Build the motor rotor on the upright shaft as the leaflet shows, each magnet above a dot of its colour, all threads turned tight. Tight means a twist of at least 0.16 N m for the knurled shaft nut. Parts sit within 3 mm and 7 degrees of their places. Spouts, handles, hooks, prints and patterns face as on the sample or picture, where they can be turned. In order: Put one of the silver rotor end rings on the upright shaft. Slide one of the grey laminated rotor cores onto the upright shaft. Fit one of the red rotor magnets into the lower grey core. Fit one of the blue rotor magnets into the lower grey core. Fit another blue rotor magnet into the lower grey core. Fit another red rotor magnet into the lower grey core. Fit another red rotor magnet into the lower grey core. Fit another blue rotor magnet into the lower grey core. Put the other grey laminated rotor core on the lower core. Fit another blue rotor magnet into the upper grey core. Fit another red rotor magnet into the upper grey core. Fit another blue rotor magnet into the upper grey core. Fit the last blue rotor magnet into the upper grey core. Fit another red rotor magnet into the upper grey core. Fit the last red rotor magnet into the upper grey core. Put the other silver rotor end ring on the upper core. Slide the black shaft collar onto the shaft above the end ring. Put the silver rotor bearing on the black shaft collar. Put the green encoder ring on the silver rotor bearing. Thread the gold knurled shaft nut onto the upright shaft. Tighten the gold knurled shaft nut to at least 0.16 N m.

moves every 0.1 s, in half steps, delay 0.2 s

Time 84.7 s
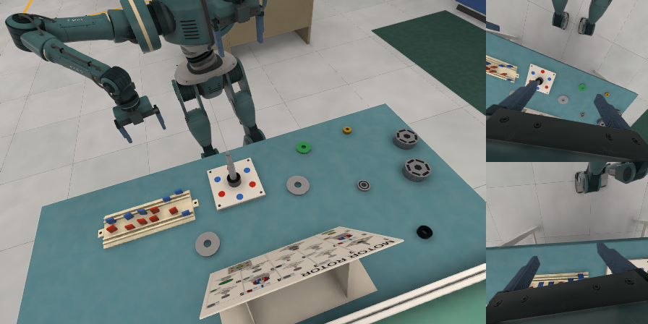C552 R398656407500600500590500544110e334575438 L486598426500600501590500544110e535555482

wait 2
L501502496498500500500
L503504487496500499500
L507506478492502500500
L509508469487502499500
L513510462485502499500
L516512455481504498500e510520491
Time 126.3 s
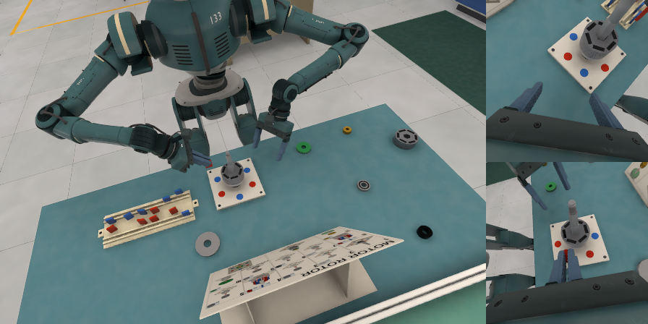C552 R457663380561577519529501404006e353620387 L499676393469587461423500564090e575619460

R540512511
R519508504
hold
hold
hold
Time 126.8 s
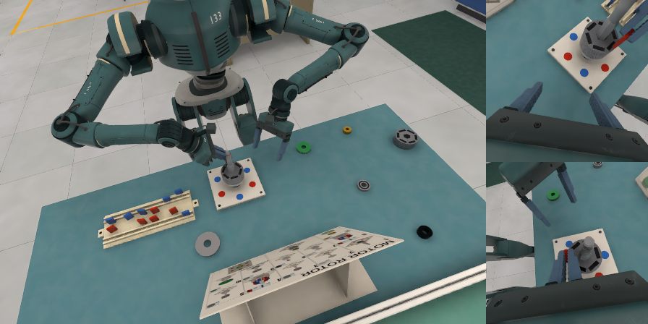C552 R469666384561577519529501404006e361623383 L499676393469587461423500564090e575619460

hold
R500502498
R499506496
R501510496
R501510496
R501510498
R500510500
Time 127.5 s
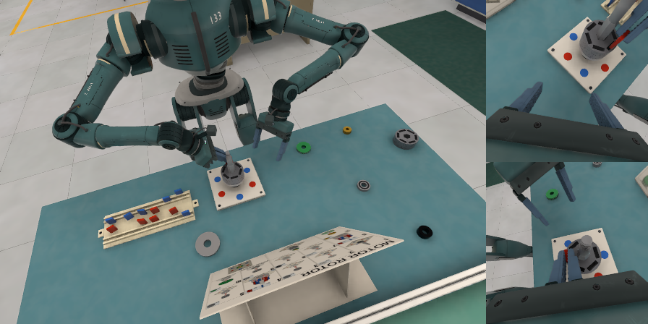C552 R469668383561577519529501404006e361623383 L499676393469587461423500564090e575619460

R500512500
R500512500
R500514500
R500516500
R500514500
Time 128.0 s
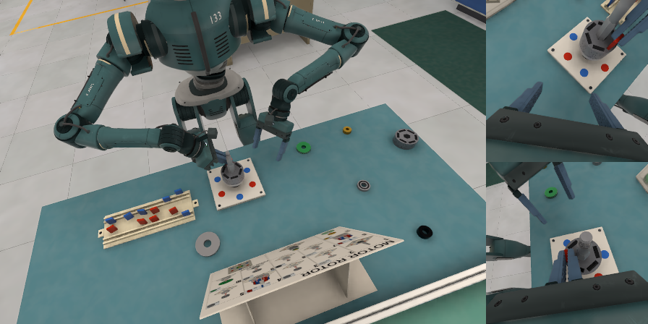C552 R469670383561576519529501404006e361624384 L499676393469587461423500564090e575619460

R500512500
hold
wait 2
R500500500500500500500
hold
hold
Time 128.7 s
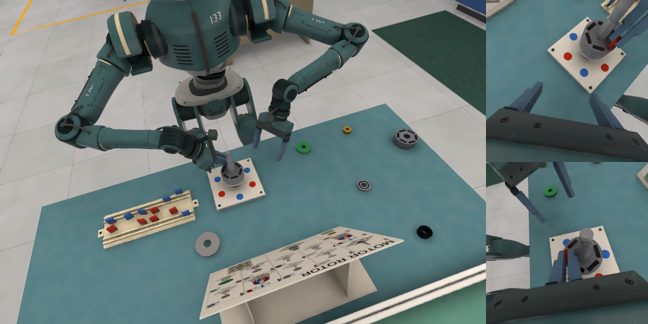C552 R469671383562576519529501404006e361625384 L499676393469587461423500564090e575619460

hold
R500500500500500500510
R500500500500500500506
hold
hold
R500496500
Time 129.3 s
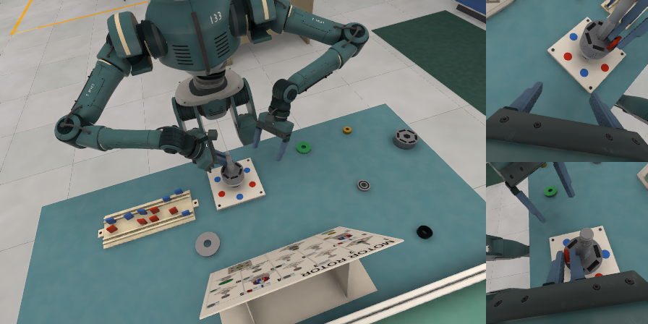C552 R469671383562576519529501404012e361625384 L499676393469587461423500564090e575619460

R500490500
R502482500500500502500
R502480500
R500482502
R500490502
hold
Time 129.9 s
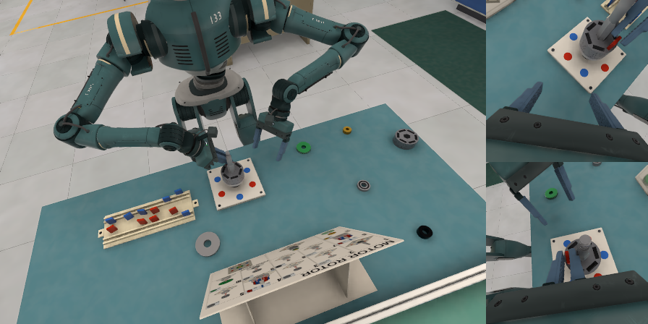C552 R469668383561577520529501404012e361623383 L499676393469587461423500564090e575619460

hold
R500500500500500500488
hold
hold
hold
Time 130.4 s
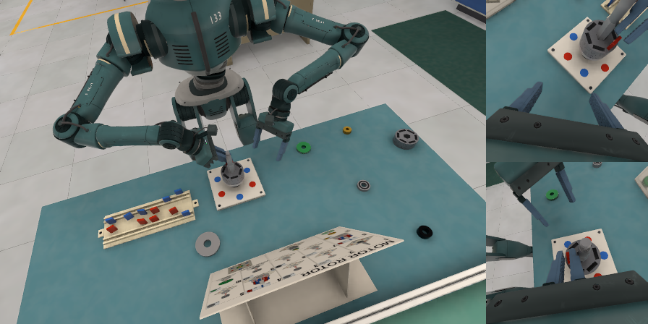C552 R469667383561577520529501404000e361623383 L499676393469587461423500564090e575619460

R500504500
R500510500
R500516500
R500518500
R500524500
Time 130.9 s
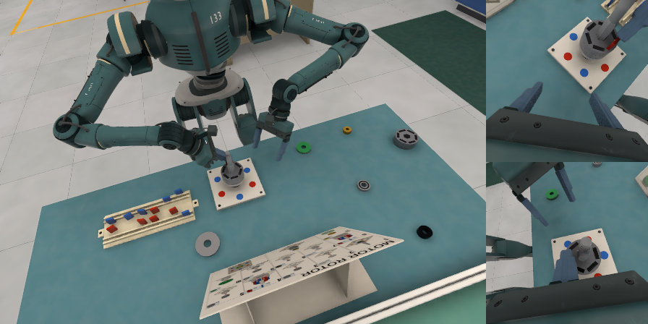C552 R469668383561577519529501404000e361624383 L499676393469587461423500564090e575619460

R500528500
R500528500
R500526500
R500522500
hold
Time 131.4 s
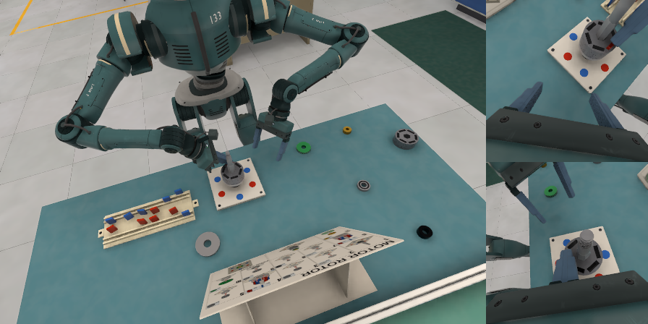C552 R469672383561577519529501404000e361626384 L499676393469587461423500564090e575619460

hold
L504486499
R500514500500500502500 L511466502
L526446504
L540434505
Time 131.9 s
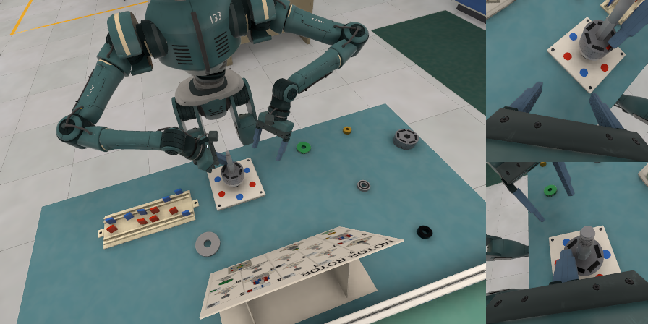C552 R469673383562576520529501404000e361626384 L499674393469587461423500563090e575617461

L551426506
L557424507
L560424508
L560424508
L562424508
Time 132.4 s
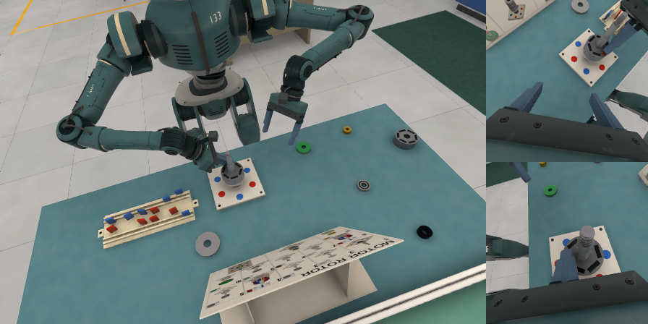C552 R469673383562576520529501404000e361626384 L512655395469587461423500563090e580606473

L562426508
L562426508
L562426508
L561426506
L561424506
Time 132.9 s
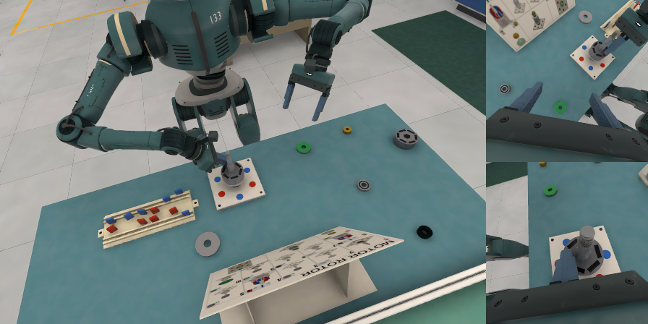C552 R469673383562576520529501404000e361626384 L530632398468587461423500563090e581599484

L555430507
L551438506
L538454503
L525470500
L512486499500500502500
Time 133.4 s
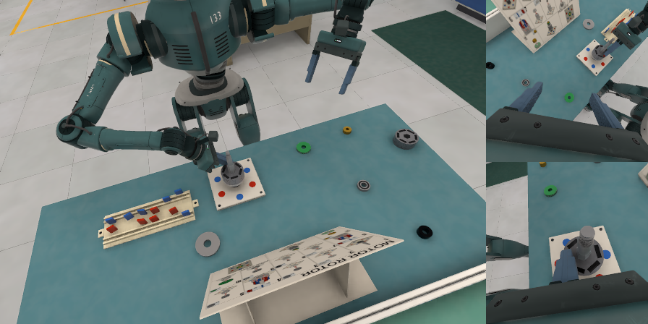C552 R469673383562576520529501404000e361626384 L543615399468587461423500563090e581597487

hold
hold
hold
hold
hold
L501502496
